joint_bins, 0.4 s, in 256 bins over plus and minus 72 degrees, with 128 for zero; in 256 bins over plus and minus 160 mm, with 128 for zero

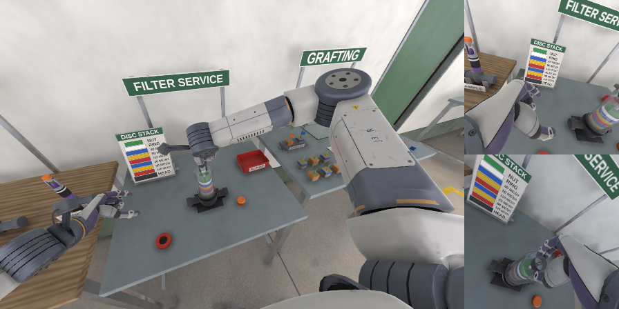R joints 108 26 -112 109 63 -73 98, 558 -66 226, -1 0 -100, 99 -14 -1, 24, tips 15 27 124, 24 67 125, 6 66 125, -10 40 61, -21 40 55. L joints 26 70 -43 129 31 -38 105, 509 188 190, 25 -72 -64, -94 -33 0, 50, tips 15 -2 124, 15 -92 125, 6 -43 74, -10 -40 66, -22 -39 59. Torso joints 728. Base. Camera 130 -29 648, 71 -26 -65, -34 -94 0

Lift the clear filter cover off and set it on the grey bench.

140 130 136 125 144 122 117 25 128 132 127 128 127 128 128 127 127 128 129 126 127 129 126 128 128 128 128 128 128 128 133 128 128 128 128 128 128 128 128 128 128 128 128 128 128 128 128 128 128 128
